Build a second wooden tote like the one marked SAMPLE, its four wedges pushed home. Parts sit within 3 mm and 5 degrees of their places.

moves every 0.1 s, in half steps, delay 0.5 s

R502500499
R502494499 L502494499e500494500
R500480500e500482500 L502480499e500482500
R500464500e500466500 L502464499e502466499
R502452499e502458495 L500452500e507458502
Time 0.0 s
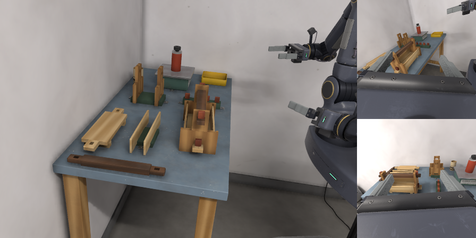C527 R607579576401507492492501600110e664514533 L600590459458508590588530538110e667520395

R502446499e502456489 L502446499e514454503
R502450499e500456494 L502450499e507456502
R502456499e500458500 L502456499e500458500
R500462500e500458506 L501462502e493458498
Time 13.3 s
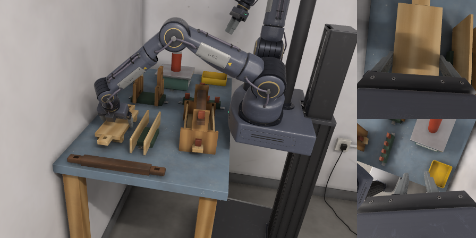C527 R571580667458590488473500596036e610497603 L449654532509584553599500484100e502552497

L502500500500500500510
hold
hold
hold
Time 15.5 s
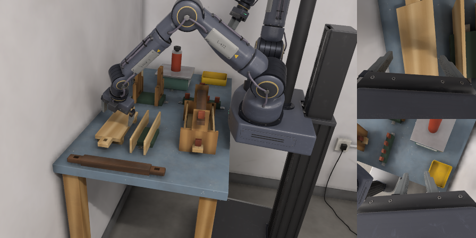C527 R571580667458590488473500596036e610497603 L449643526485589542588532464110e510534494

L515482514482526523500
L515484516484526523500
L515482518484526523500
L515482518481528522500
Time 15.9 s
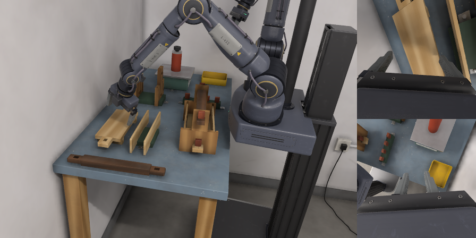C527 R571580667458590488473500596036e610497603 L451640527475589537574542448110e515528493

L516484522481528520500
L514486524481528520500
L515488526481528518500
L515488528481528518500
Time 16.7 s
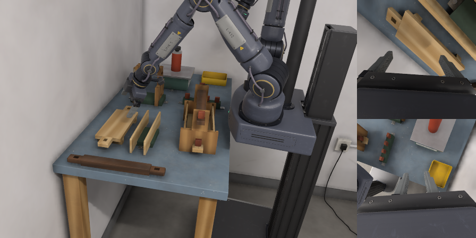C527 R571580667458590488473500596036e610497603 L457633536457586528527541413110e523520499

L509492537482532511500
L509492539480532512500
L507494541482532511500
L507496541481534509500
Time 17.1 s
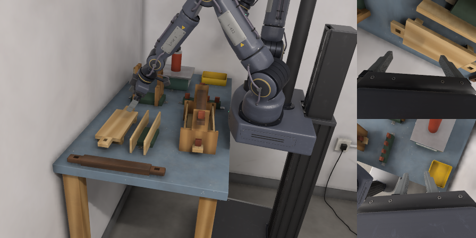C527 R571580667458590488473500596036e610497603 L459631543453585525503530405110e527517507

L503496540483534507500
L501496542483534507500
L502496544485534505500
L500498545485536505500
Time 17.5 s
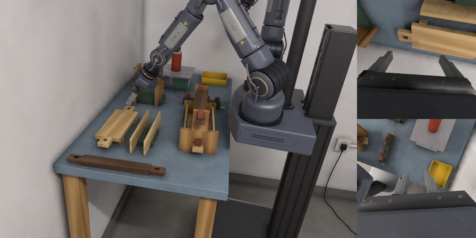C527 R571580667458590488473500596036e610497603 L461629552451584524478515404110e531517516

L497500541487536504500
L495500541489536504500
L495498541488536502500
L495500541490538502500
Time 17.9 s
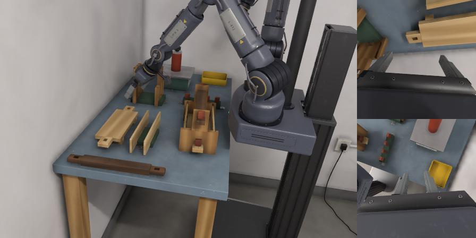C527 R571580667458590488473500596036e610497603 L462629561453584526453501412110e532518522

L495500539492538501500
L492502538492538499500
L492502538494538499500
L492502536498540498500
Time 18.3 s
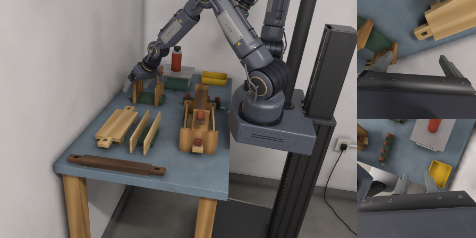C527 R571580667458590488473500596036e610497603 L461629571458586529431491428110e530521523

L493502532500538498500
L493502532500538500500
L495502529502538500500
L495502527504540497500e465546484
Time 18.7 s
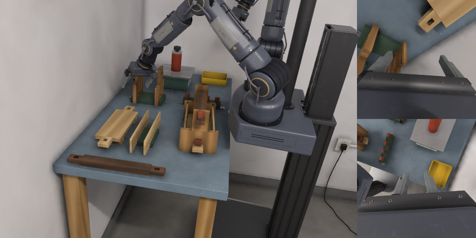C527 R571580667458590488473500596036e610497603 L459630580467588533414486451110e523526520

L494504525507538495500
L499506527510536490500
L500506522514532487500
L503506518516526485500
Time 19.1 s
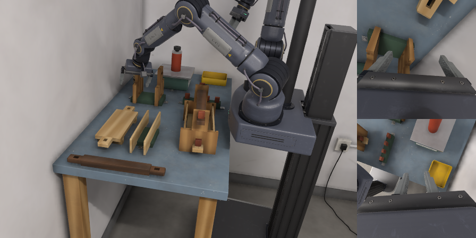C527 R571580667458590488473500596036e610497603 L457630587477589540404486475110e515534515

L505514517514516485500
L506528523508508490500
L507540527
L507544531
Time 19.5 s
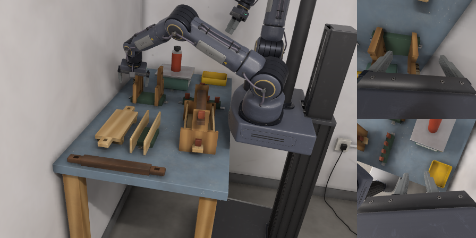C527 R571580667458590488473500596036e610497603 L456632593493588548400491502110e507545512

L507538527
L505530519
L504518511
hold
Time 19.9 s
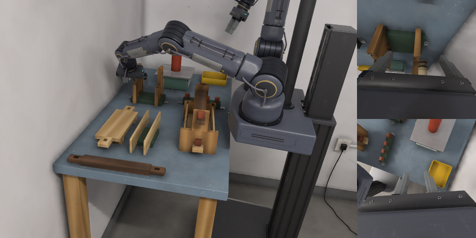C527 R571580667458590488473500596036e610497603 L457636598509583556401500515110e502558512

hold
hold
L502498498500500500460
L502498498500500500460
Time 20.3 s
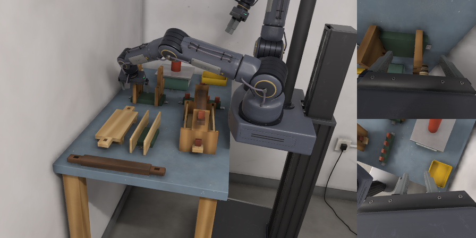C527 R571580667458590488473500596036e610497603 L458645604509583556401500515110e502565518

L502498498500502500460
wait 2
L502498498500500500460
L502498498500498500460
L502498498500500500460
L502498498500500502460
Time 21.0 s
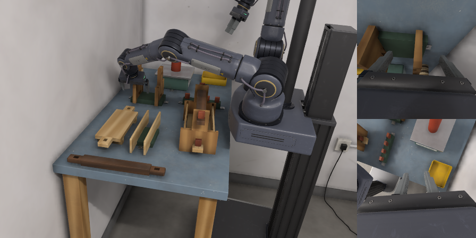C527 R571580667458590488473500596036e610497603 L458645604509583555401500516108e502566518

L502500498500500500460
L502498498500500500460
L502498498500500500473
hold
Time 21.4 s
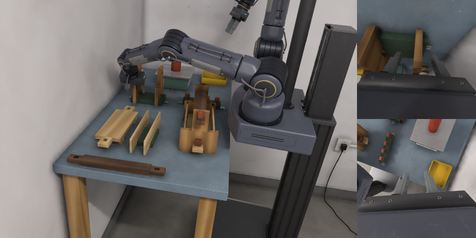C527 R571580667458590488473500596036e610497603 L458645604509583555401500515063e502566519

hold
L504488497
L504470497
L503456491502498500500
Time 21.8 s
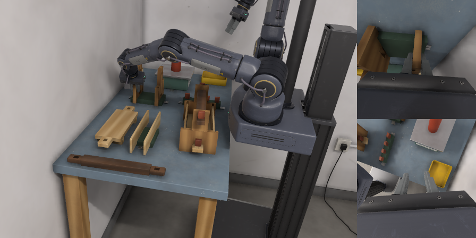C527 R571580667458590488473500596036e610497603 L457645604508583555401500516016e502566519

L502450477502494500500
L500456455502486498500
L496462432502478500500
L494466410500472500500
L494468395500468500500
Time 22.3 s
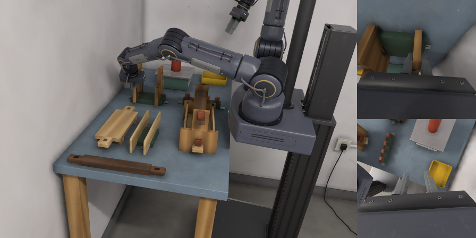C527 R571580667458590488473500596036e610497603 L457644604508583555401500515016e502564518

L495468387500466500500
L496472385502466500500
L496472385500464500500
L494474385500464500500
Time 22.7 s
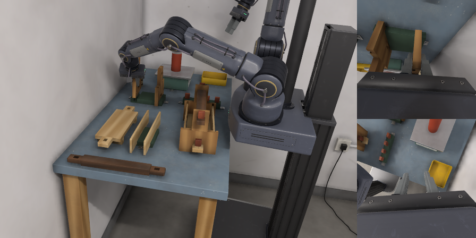C527 R571580667458590488473500596036e610497603 L457635598504583556400500508016e503552509

L495474387500466500500
L494478385500466498500
L496480385500464500500
L496482385500464500500
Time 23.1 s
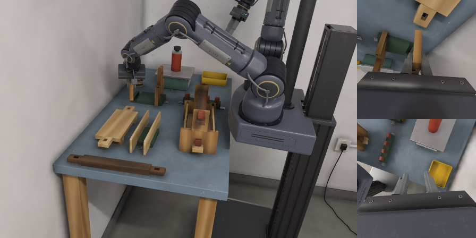C527 R571580667458590488473500596036e610497603 L456628572489583555402500481016e508537492

L496484383500464500500
L495488381500462500500
L496492383500460500500
L496496385500462500500
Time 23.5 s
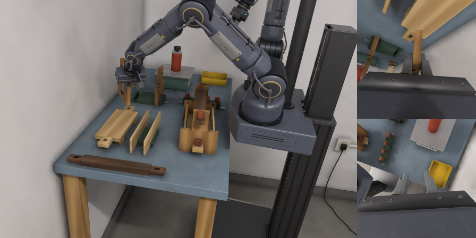C527 R571580667458590488473500596036e610497603 L454623548475583550410500455016e517527479

L497504391500462500500
L496510397500462502500
L498518405500464502500
L499524411500464500500
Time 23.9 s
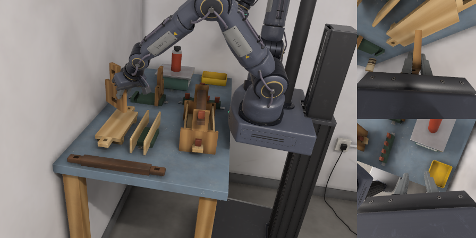C527 R571580667458590488473500596036e610497603 L453620526464583543424500435016e527520470

L501532427500468500500
L501542439500470500500
L502550455500472500500
L503554473500478502500
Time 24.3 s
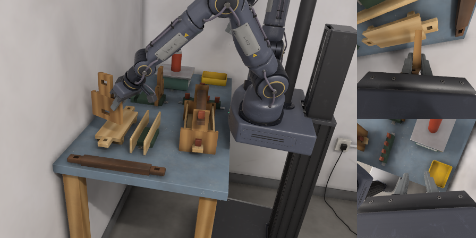C527 R571580667458590488473500596036e610497603 L452621502453583530446500416016e533517465

L505556493498486502500
L506552511500492500500
L506544521
L505532517
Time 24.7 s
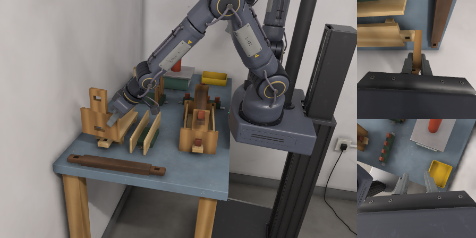C527 R571580667458590488473500596036e610497603 L451628482447583516472500404016e531519463

L504518511
L503506504
L502498502
hold
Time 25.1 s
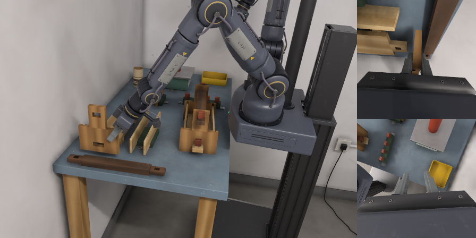C527 R571580666458590488473500596036e610497603 L452641480445583509484500401016e523525465

hold
L502498500498500502500
hold
L500498500501500504500
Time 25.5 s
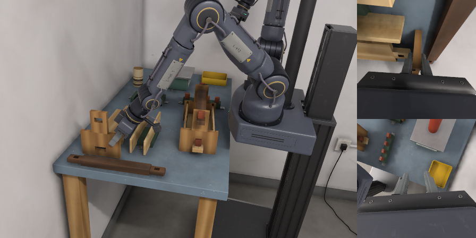C527 R571580667458590488473500596036e610497603 L452646483445583509484500401016e520528466

L496496503
L499498504
L502500510500500502500
L504502511
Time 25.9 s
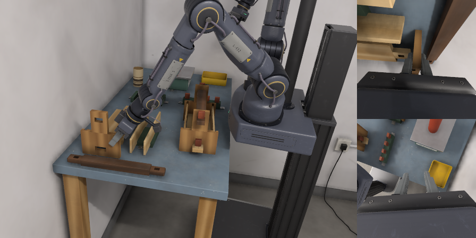C527 R571580667458590488473500596036e610497603 L452646483445583509484500401016e520528466

L505500515
L505498515
L505498517
L506498523
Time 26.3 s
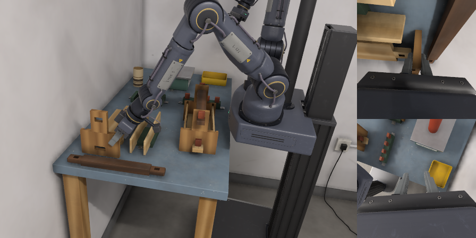C527 R571580667458590488473500596036e610497603 L452646483444582509484500401016e520529466

L506498532
L506498535
L506498535
L507498531
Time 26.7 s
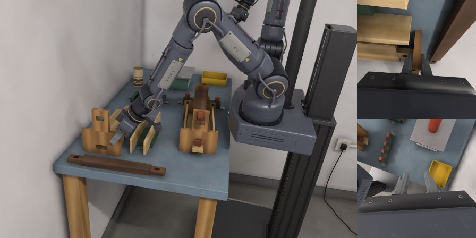C527 R571580667458590488473500596036e610497603 L452646487443582509484500401016e519529468

L506498521
L504498513
hold
hold
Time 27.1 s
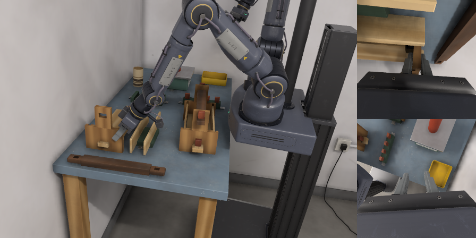C527 R571580667458590488473500596036e610497603 L453646493443582509484500401016e518528474

hold
hold
hold
L500498502
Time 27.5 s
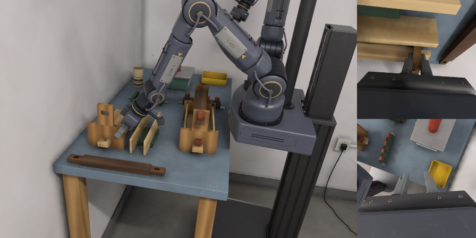C527 R571580667458590488473500596036e610497603 L454646497443582509484500401016e517527478

hold
hold
hold
L502498500500500500520
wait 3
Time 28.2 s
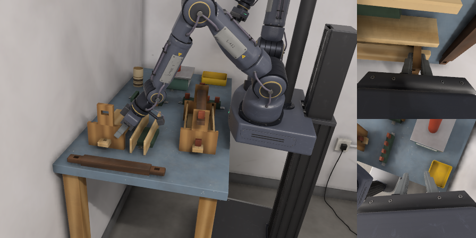C527 R571580667458590488473500596036e610497603 L454646498443582509484500401016e517527479

hold
hold
L504496499
L514482498
L526464496
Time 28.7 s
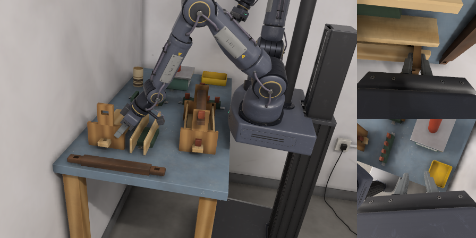C527 R571580667458590488473500596036e610497603 L454646498443582509484500401018e517527479

L533450494
L538446497504502501500
L533448502512506500500
L524446508518510499500
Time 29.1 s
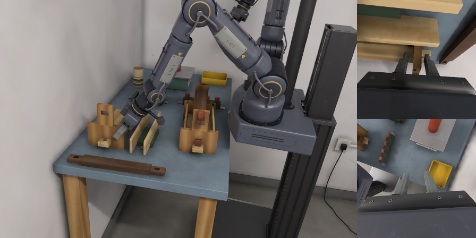C527 R571580667458590488473500596036e610497603 L454646498443582509484500401036e517527479

L520438519518516499500
L522430531516520501500
L522432543510522500500
L523436551504524499500
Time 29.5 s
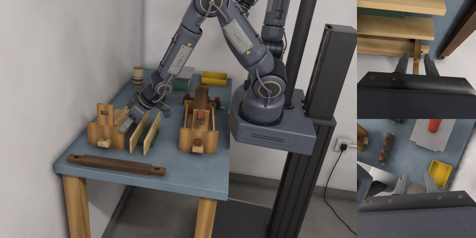C527 R571580667458590488473500596036e610497603 L460638497443582509484500401036e526519477

L525448563498526500500
L530458568494526501500
L535466575492526501500
L538474579490526502500
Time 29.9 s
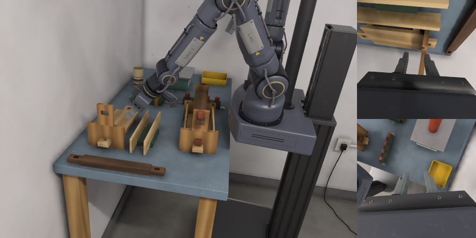C527 R571580667458590488473500596036e610497603 L466624501445580526473513405036e538513464

L545484583486528500500
L550492589484528501500
L555498594482528501500
L559504593482528501500
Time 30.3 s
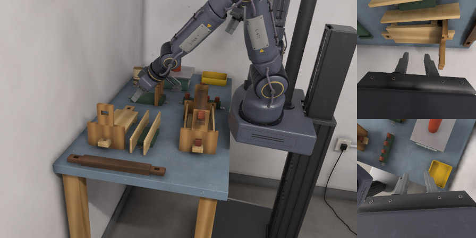C527 R571580667458590488473500596036e610497603 L471613514451580535456512411036e546508467

L563512593482528499500
L567516594480528500500
L566520590480528500500
L568522588480528500500e526506593
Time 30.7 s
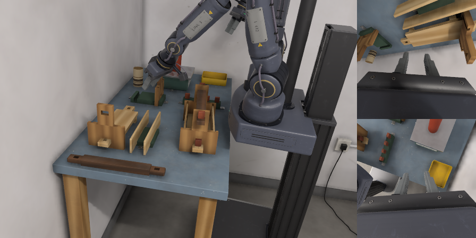C527 R571580667458590488473500596036e610497603 L480609532458583536439504421036e549503479

L569526583479528498500
L574528585479526498500
L573530579479526498500
L574532576479526496500
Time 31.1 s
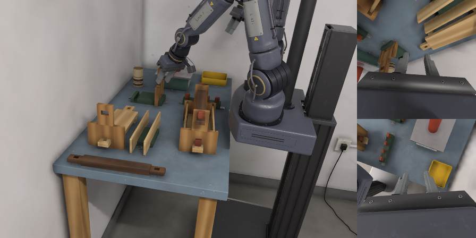C527 R571580667458590488473500596036e610497603 L493611552465588532424493435036e552501498

L576532574479526494500
L576532572477526494500
L579534571475526494500
L581536567474524492500
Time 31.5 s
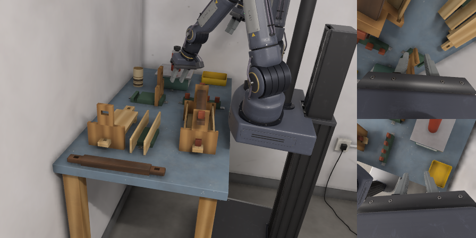C527 R571580667458590488473500596036e610497603 L508617571472593523413485454036e558503518

L582536563474524490500
L579534557474524490500
L578532553472524491500
L573528544470520489500
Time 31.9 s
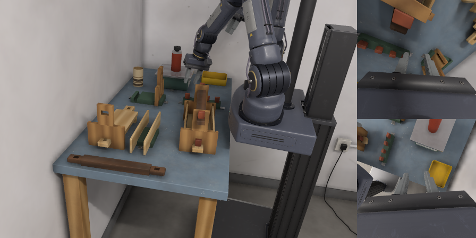C527 R571580667458590488473500596036e610497603 L524624587479597512405482475036e562510534

L567526533470518489500
L555522523470514491500
L543518511468510491500
L531516501468506493500
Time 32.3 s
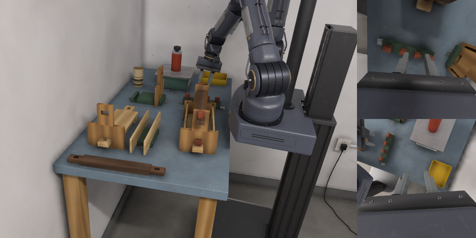C527 R571580667458590488473500596036e610497603 L539631600485599497401484493036e566520550

L519518493475504496500
L510522486483502497500
L502534479491500497500
L498542476
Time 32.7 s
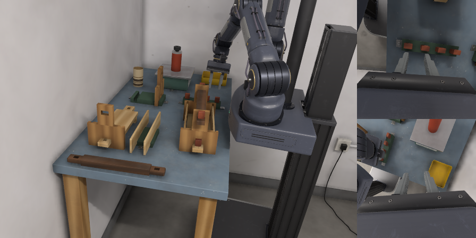C527 R571580667458590488473500596036e610497603 L554638609490597477401492511036e569535563

L496538478
L497526482500500502500e507508505
L500512490
hold
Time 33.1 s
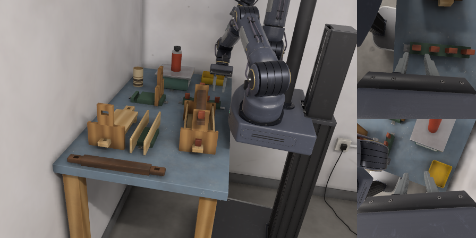C527 R571580667458590488473500596036e610497603 L560642609493590456401500516036e570547569

hold
hold
hold
hold
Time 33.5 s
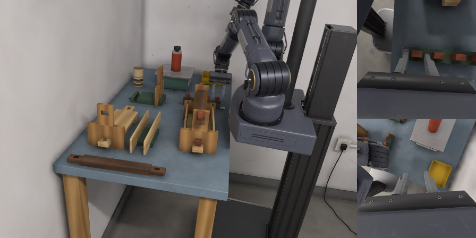C527 R571580667458590488473500596036e610497603 L559650605493589455401501515036e570549570

L499500496
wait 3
L502498498500500500464
hold
hold
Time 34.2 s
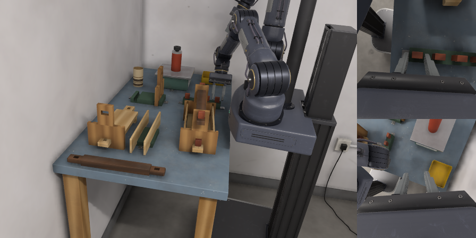C527 R571580667458590488473500596036e610497603 L559651605493589455401500516036e571549570

hold
hold
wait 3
L502490498
L502472498
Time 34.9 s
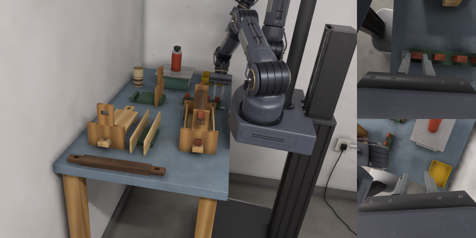C527 R571580667458590488473500596036e610497603 L559651605493589455401500516023e570549570

L502458498500498500500
L503452495500496500500
L506454489500488498500
L509456480500476498500
L507460472500468498500
L508460466500464498500
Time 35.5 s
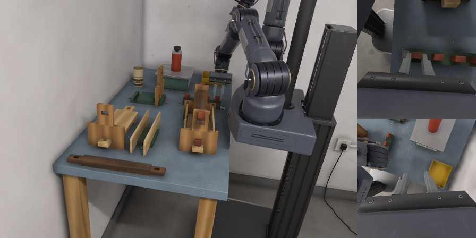C527 R571580667458590488473500596036e610497603 L559650605493589455401500516023e570548570

L507460460500462498500
L506460454500462498500
L503458447502462498500
L500458441501462496500
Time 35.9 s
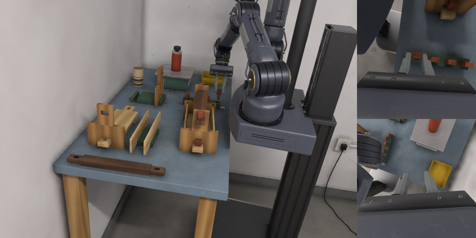C527 R571580667458590488473500596036e610497603 L560639603498589455400501506023e569541566

L495458436501462496500
L490458433500464498500
L485456425500464498500e490446433
L480456422500464498500
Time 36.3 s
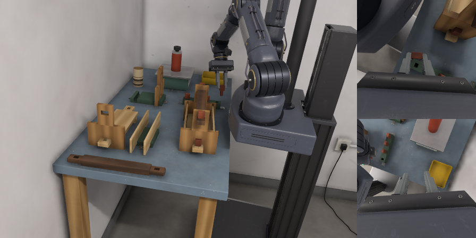C527 R571580667458590488473500596036e610497603 L561631595512589456402502478023e566531559

L473458417502462498500
L469460416502462498500
L465460415502464498500
L461462414500464498500
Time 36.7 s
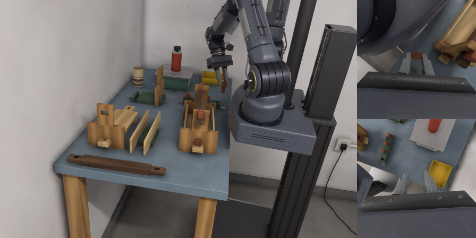C527 R571580667458590488473500596036e610497603 L560622582525589462412505452023e562518546

L457466414500464500500
L453468415502466500500
L448470414502466500500
L444472412502464500500e500488431
